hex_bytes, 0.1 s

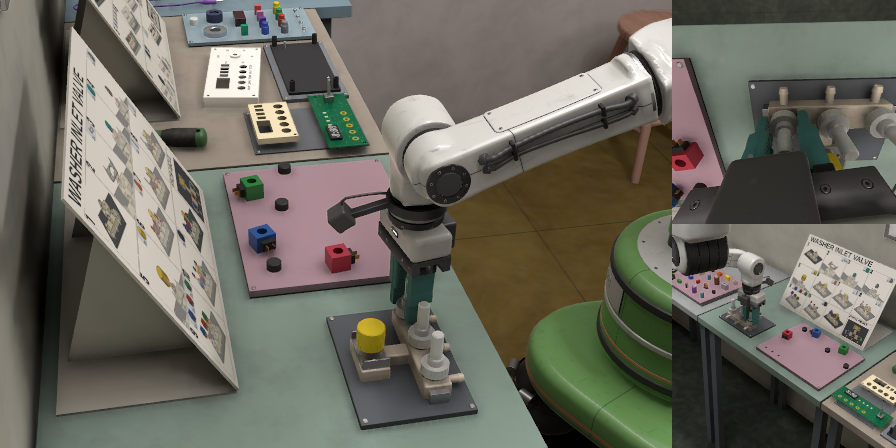R 102 706 907, 0 100 0, 36 0 -93, 31. Base. Camera 744, 1 55 84, 100 -2 0

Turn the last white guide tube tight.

80080080080080080083B800800800
